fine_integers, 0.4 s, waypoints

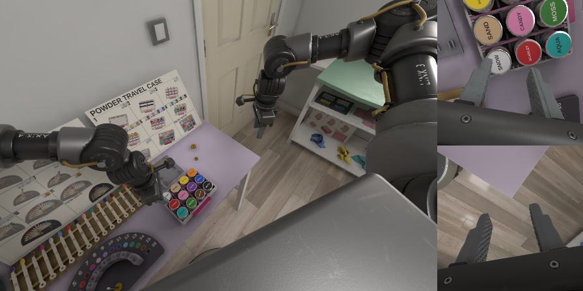R 480 -360 182, 0 0 -100, 94 -33 0, 46. L 412 50 98, -1 -18 -98, -100 5 0, 43. Base. Camera 120 -30 671, 57 -25 -78, -41 -91 0
47998,-36036,18229,-25629,-18160,-8,4613,41153,5002,9802,20715,-21738,1893,4304,0,0,0

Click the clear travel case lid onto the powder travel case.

47966,-36108,18172,-25534,-18287,4,4613,42892,17154,11706,24199,-18949,1284,4004,0,0,8
